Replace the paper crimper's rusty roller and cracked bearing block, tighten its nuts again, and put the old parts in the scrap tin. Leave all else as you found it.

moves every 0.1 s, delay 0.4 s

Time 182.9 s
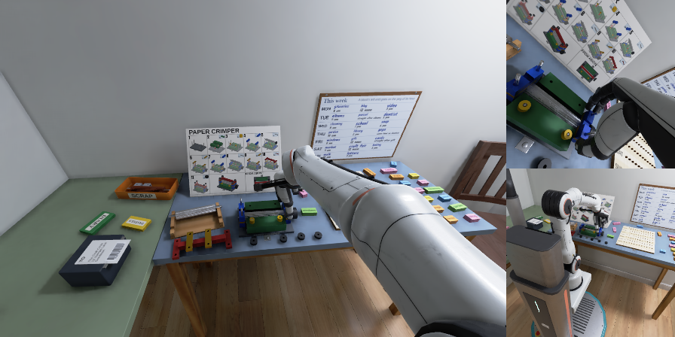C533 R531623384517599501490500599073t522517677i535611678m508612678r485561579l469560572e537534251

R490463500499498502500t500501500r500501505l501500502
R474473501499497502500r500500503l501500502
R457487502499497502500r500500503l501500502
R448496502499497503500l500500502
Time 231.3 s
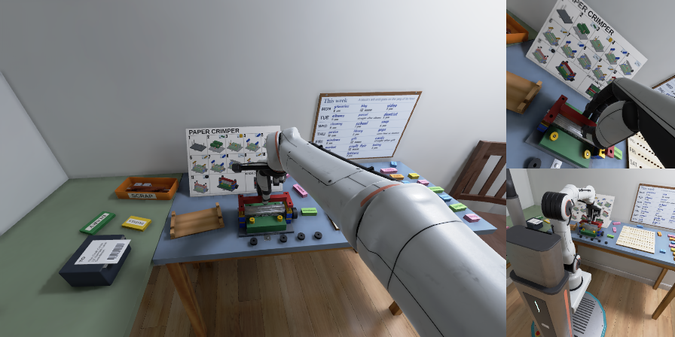C533 R511611382501600502491498600012t522549676i534582678m509582678r486561579l468559572e540535248

R501503500
R500503500
R500503499
R501502500
R501501500
R500500500
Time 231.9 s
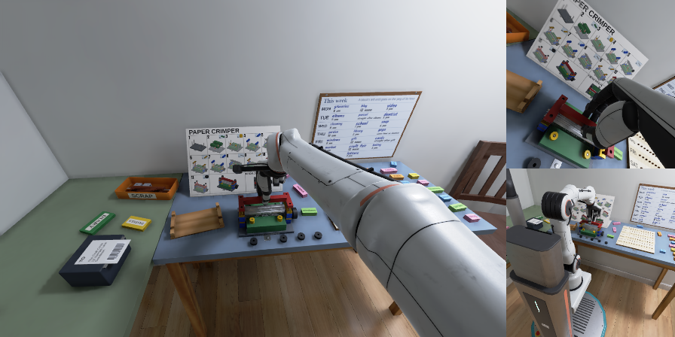C533 R511612382501600502490498599012t522549676i534582678m509582678r486561579l468559572e539535248

hold
R500499498
hold
R501500499
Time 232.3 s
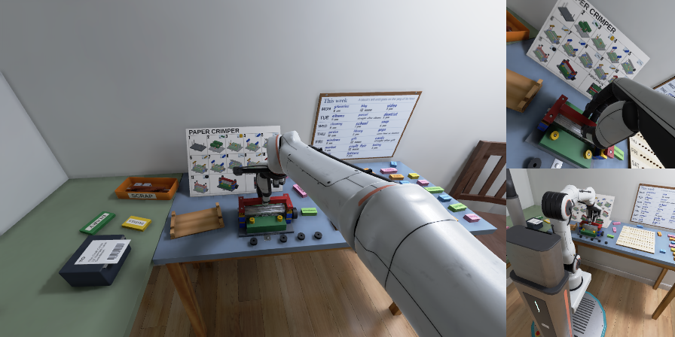C533 R511613382500600502490499599012t522549676i534582678m509582678r486561579l468559572e539535249

R502501500
R501502500
R500502500
R500502500
